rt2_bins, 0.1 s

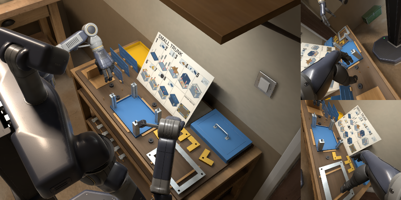R 422 -148 217, 0 0 -100, 77 64 0, 96, tips 15 -12 123, 21 106 124, 4 106 125, -13 107 122, -28 104 102. L 411 364 157, -1 0 -100, -1 100 0, 47, tips 15 -19 125, 24 -80 126, 6 -81 125, -10 -41 66, -22 -39 59. Base. Camera -33 -646 1222, 38 53 -76, 81 -59 0

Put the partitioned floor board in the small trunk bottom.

0 128 128 128 128 128 128 0 128 128 128 128 128 128 128 128 128 128 128 128 128 128 128 131 145 123 128 128 128 178 128 125 128 128 130 128 128 131 128 128 128 128 128 128 128 128 128 128
